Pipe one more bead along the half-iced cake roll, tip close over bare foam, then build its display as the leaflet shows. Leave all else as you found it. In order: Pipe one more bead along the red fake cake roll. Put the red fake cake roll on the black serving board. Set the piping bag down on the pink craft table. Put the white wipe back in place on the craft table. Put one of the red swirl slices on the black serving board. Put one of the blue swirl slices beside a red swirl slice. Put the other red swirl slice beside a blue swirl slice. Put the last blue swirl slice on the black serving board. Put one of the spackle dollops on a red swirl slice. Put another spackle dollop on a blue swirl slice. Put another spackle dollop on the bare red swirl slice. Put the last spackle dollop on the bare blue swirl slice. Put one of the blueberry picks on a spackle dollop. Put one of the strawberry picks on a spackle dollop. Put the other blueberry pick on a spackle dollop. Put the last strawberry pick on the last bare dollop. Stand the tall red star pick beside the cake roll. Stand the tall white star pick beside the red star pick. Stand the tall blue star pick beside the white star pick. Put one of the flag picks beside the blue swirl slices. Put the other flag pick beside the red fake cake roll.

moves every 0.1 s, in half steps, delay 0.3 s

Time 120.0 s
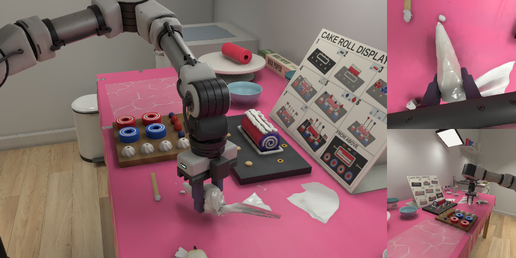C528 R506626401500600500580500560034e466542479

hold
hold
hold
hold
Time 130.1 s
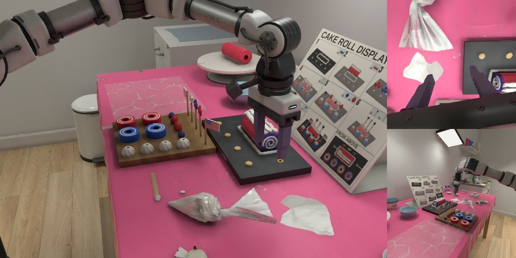C528 R538604423501600500456501590067e467533474

R424488589499506503500
R424490589499506503500
R424490589500506500500
R423490587500506500500e403486550
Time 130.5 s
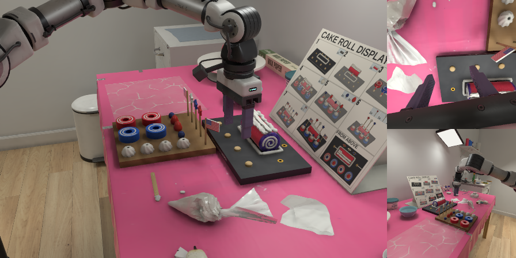C528 R522602440501600500459500591067e451529491

R423490587501506502500
R425488587501506502500
R425488587
R424490589501504502500e396494525
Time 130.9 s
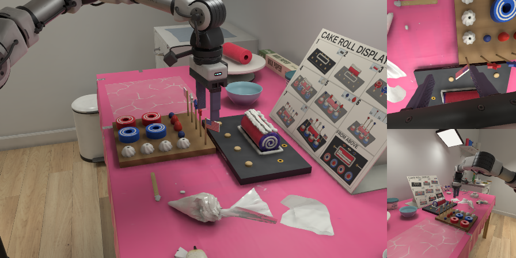C528 R507599458501600500463501593067e432529504

R423490587501506502500e396496519
R425494587500506500500e398502513
R425500587500506500500e399508509
R427518586501506502500e408516506
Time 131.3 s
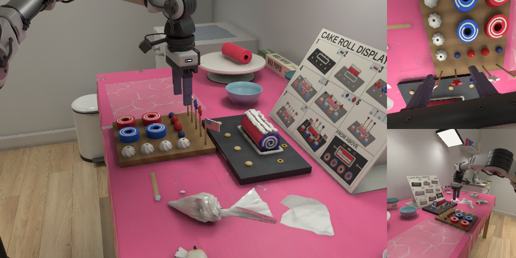C528 R491597476500600500467500594067e411528510

R432540578501506502500e418524504
R448568561501506502500e441536507
R463584543e462542507
R480578522500504500500e486540507
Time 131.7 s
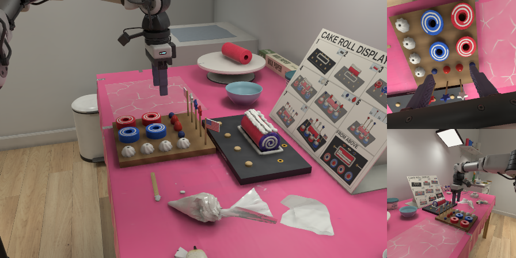C528 R478598491500600500470500596067e390530512

R491558510
R497530503
R500512500
hold
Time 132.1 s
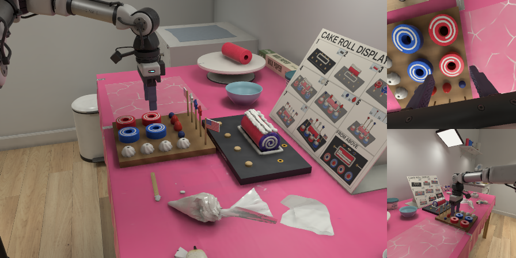C528 R469613500500600500474500596067e381538513

hold
hold
R500514500500502500500
R500530500
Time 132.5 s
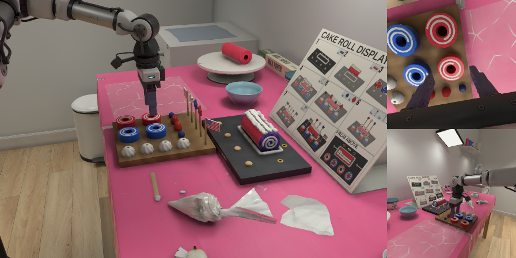C528 R469616501500600500474500597067e381540514

R499540498
R500538500
R500530500
R500522500e504504501
R500512500e506498500
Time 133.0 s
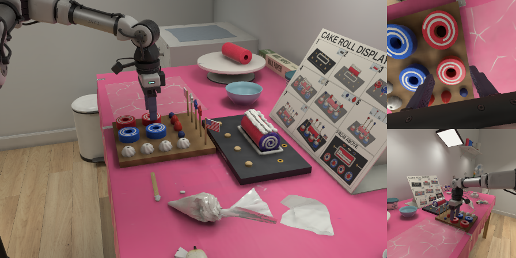C528 R469621501500600500475500597067e382543514

R500504500e506498500
Re500500500
R500500500500500500497
R500500500
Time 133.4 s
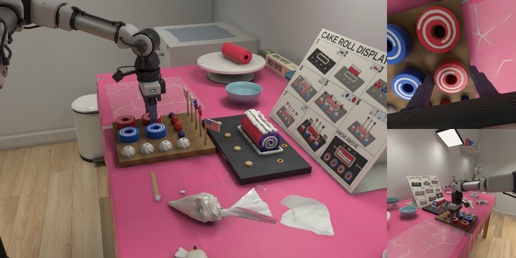C528 R469626501500600500475500597067e382545515

hold
R500500500500500500497
hold
R500500500500500500497
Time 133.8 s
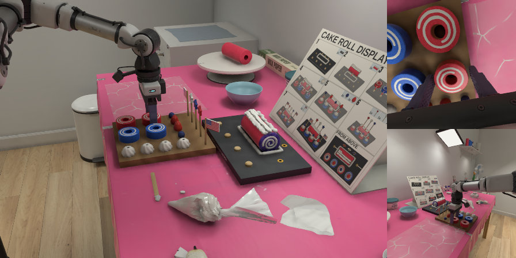C528 R469626501500600500475500597065e383545515

hold
R500500500500500500497
hold
R500500500500500500497
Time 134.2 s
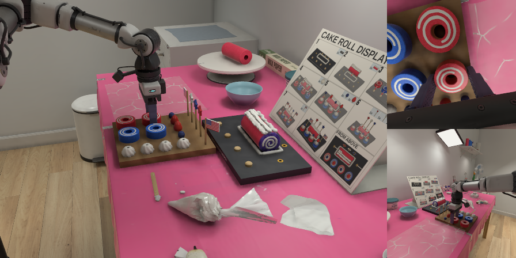C528 R469626501500600500475500597058e383545515

hold
R500500500500500500497
R500500500500500500497
R500500500500500500497
R500500500500500500497
R500500500500500500497
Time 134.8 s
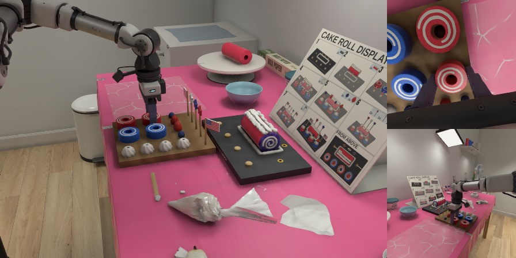C528 R469626501500600500475500597053e383545515

R500500500500500500497
R500500500500500500497
R500500500500500500497
R500500500500500500497
R500500500500500500497
R500500500500500500497
R500498500500500500497
R502480499500500500497
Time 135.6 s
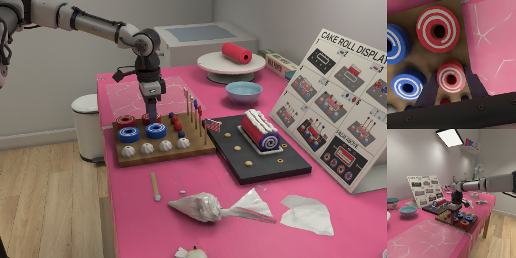C528 R469626501500600500475500597047e383545515

R504458499500500500497
R510430498500500500497
R520412497500500500497e512456493
R540406494500500500497e536454493
R559414493500500500497e556460495
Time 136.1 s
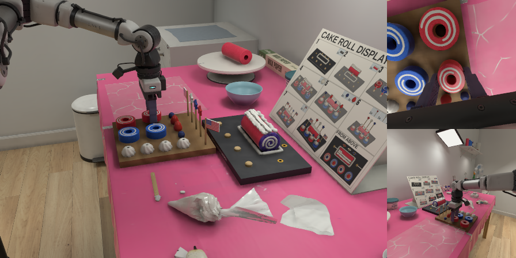C528 R470622500500600500475500597045e382543515

R578428491500500500497e573470495
R588442489500500500497e585480495
R595456487500500500497e595486491
R602470487500500500497e600494487
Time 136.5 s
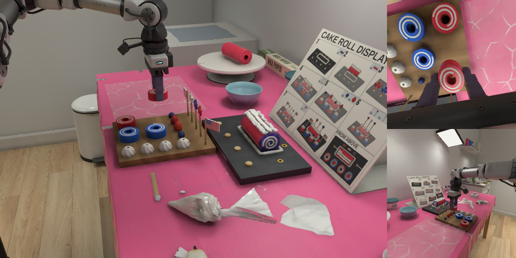C528 R477604500500600500475500597043e388535513

R605490485500500500497e603504484
R603512486500500500497e599514481
R590542489
R572570493
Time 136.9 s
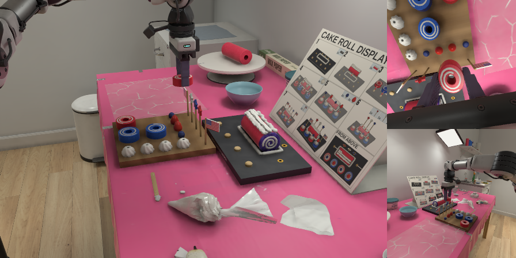C528 R493595498500600500475500597042e407531512

R549590495
R529596498e531550497
R513582500e517540500
R504558501e509528501
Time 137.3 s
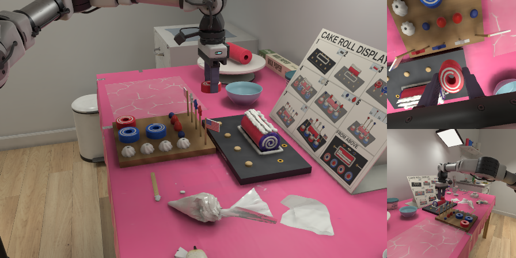C528 R514601495499600499475500597041e425537509

R502530499e503514501
hold
hold
hold
